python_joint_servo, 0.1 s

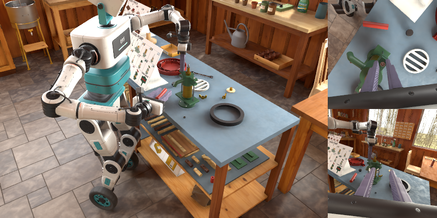R joints 65 81 -75 99 -10 62 -96, 443 -219 338, 16 98 -14, 99 -16 0, 40. L joints 94 55 -89 115 -85 93 -113, 410 235 225, 0 -1 -100, -13 99 -1, 20. Torso joints 384. Base. Camera 785 -1251 1037, -26 77 -59, 95 31 -1
right.servo_j([1.138, 1.411, -1.313, 1.728, -0.171, 1.078, -1.679])
right.gripper.move(0.040)
left.servo_j([1.649, 0.967, -1.546, 2.010, -1.491, 1.627, -1.967])
left.gripper.move(0.020)
torso.move(0.384)
base.move(0.000, 0.000, 0.000)

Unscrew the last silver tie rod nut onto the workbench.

right.servo_j([1.135, 1.409, -1.315, 1.727, -0.170, 1.078, -1.683])
left.servo_j([1.632, 0.965, -1.530, 2.006, -1.496, 1.635, -2.431])
left.gripper.move(0.000)
torso.move(0.385)
